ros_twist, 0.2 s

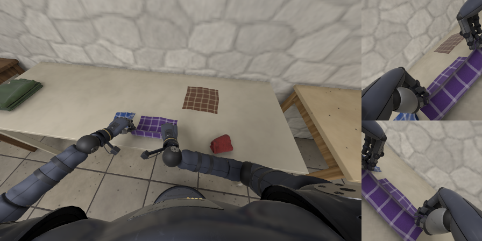R 444 42 890, 43 4 -90, 90 8 43, 0, tips 16 40 124, 22 51 126, 4 48 125, -12 47 122, -28 49 109. L 488 226 889, 37 -22 -90, -77 47 -43, 0, tips 15 -40 125, 22 -51 126, 4 -49 125, -12 -47 122, -28 -49 109. Base. Head -5 55. Camera 122 -6 1453, 57 -5 -82, -9 -100 0

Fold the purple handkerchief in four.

right_twist: {linear: {x: 0.079, y: -0.020, z: 0.010}, angular: {x: -0.01, y: 0.23, z: 0.00}}
right_gripper: {position: 0.000}
right_thumb: {thumb_x: 0.000, thumb_y: 0.000, thumb_z: 0.000}
right_index: {index_x: 0.000, index_y: 0.000, index_z: 0.000}
right_middle: {middle_x: 0.000, middle_y: 0.000, middle_z: 0.000}
right_ring: {ring_x: 0.000, ring_y: 0.000, ring_z: 0.000}
right_little: {little_x: 0.000, little_y: 0.000, little_z: 0.000}
left_twist: {linear: {x: 0.079, y: -0.018, z: 0.008}, angular: {x: 0.08, y: 0.19, z: 0.00}}
left_gripper: {position: 0.000}
left_thumb: {thumb_x: 0.000, thumb_y: 0.000, thumb_z: 0.000}
left_index: {index_x: 0.000, index_y: 0.000, index_z: 0.000}
left_middle: {middle_x: 0.000, middle_y: 0.000, middle_z: 0.000}
left_ring: {ring_x: 0.000, ring_y: 0.000, ring_z: 0.000}
left_little: {little_x: 0.000, little_y: 0.000, little_z: 0.000}
cmd_vel: {linear: {x: 0.000, y: 0.000}, angular: {z: 0.00}}
head: {pan: 0.00, tilt: 0.00}
